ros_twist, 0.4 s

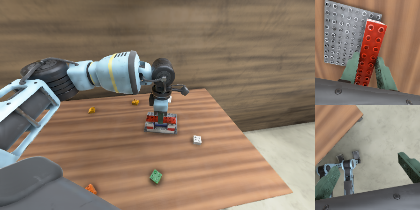R 362 -350 201, 1 0 -100, 0 -100 0, 110. L 527 131 92, -1 0 -100, -96 -27 1, 30. Base. Head 21 42. Camera 222 30 455, 69 27 -67, 36 -93 0

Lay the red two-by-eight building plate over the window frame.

right_twist: {linear: {x: 0.000, y: 0.000, z: 0.000}, angular: {x: 0.00, y: 0.00, z: 0.00}}
right_gripper: {position: 0.110}
left_twist: {linear: {x: 0.001, y: 0.001, z: -0.020}, angular: {x: -0.02, y: -0.01, z: 0.00}}
left_gripper: {position: 0.000}
cmd_vel: {linear: {x: 0.000, y: 0.000}, angular: {z: 0.000}}
head: {pan: 0.00, tilt: 0.00}
